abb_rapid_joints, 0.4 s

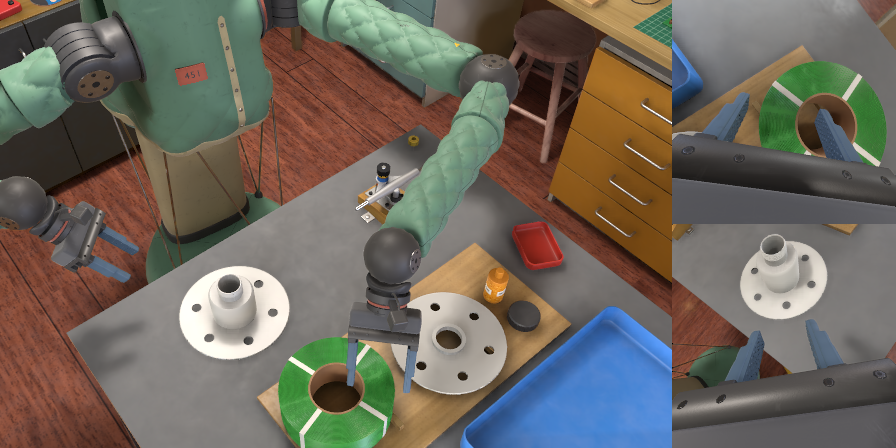R joints -11 75 26 139 -82 67 -10, 530 -354 141, 41 56 -72, 81 -59 0, 51. L joints 91 22 -86 84 -105 58 26, 959 -97 126, 48 -40 -78, -65 -76 0, 79. Torso joints 536. Camera 1379 -436 1168, -54 34 -77, 53 85 0
T_ROB_R: MoveAbsJ [-10.7,74.7,26.4,139.4,-81.9,67.4,-9.5], vmax, fine, tool0;
T_ROB_R: g_MoveTo 50.7;
T_ROB_L: MoveAbsJ [91.2,22.3,-86.4,84.3,-105.5,58.1,25.7], vmax, fine, tool0;
T_ROB_L: g_MoveTo 79.0;
Set_torso [535.5];

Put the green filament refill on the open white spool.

T_ROB_R: MoveAbsJ [-10.6,74.9,26.4,139.3,-81.7,67.5,-9.4], vmax, fine, tool0;
T_ROB_L: MoveAbsJ [89.7,22.6,-87.3,84.7,-107.4,56.2,26.5], vmax, fine, tool0;
Set_torso [533.3];
